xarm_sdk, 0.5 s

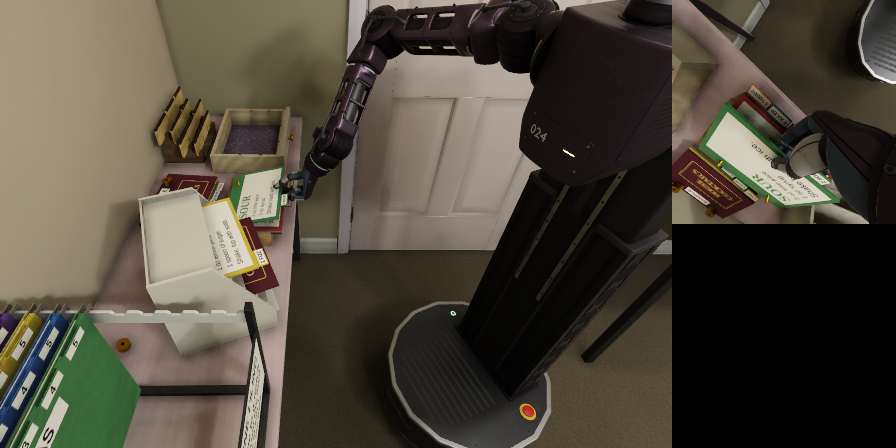R 459 -417 824, 88 -37 -30, -28 11 -95, 2, tips 13 32 105, 20 47 106, 5 47 105, -9 35 47, -18 35 43. Base. Camera 662 337 1466, -31 -64 -70, -91 41 3
arm.set_servo_cartesian([459.5, -417.4, 824.1, -107.3, -0.5, -112.5])
arm.set_gripper_position(26)
arm.move_thumb(12.7, 32.3, 104.5)
arm.move_index(19.9, 47.5, 105.6)
arm.move_middle(5.1, 47.3, 105.1)
arm.move_ring(-8.8, 35.4, 47.2)
arm.move_little(-18.3, 34.7, 43.3)
base.move(0.0, 0.0, 0.0)

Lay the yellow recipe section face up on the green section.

arm.set_servo_cartesian([454.7, -415.2, 814.9, -125.4, -0.2, -112.4])
arm.set_gripper_position(134)
arm.move_thumb(12.7, 26.3, 104.5)
arm.move_index(19.6, 51.9, 105.4)
arm.move_middle(5.2, 51.5, 105.0)
arm.move_ring(-8.8, 34.2, 53.9)
arm.move_little(-18.4, 34.1, 46.9)
